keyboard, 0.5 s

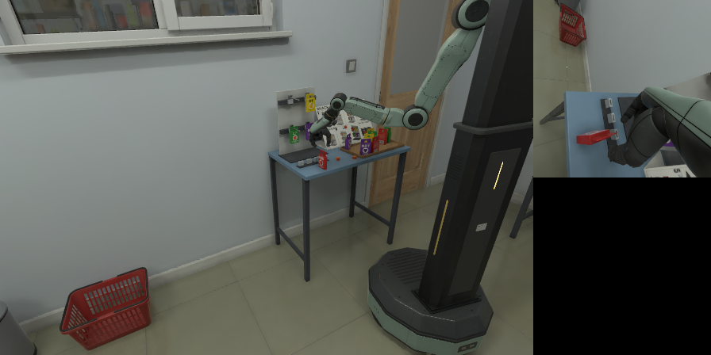R 267 479 1404, 22 95 22, -90 12 42, 34, tips 19 19 149, 19 92 151, 8 53 87, -13 48 79. Base. Camera 622, -3 43 90, 100 8 0

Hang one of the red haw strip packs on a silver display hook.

> d1 f14 s3 i13 e26 l7 z11 thumb 0 -3 0 index 0 2 0 middle 0 -1 3
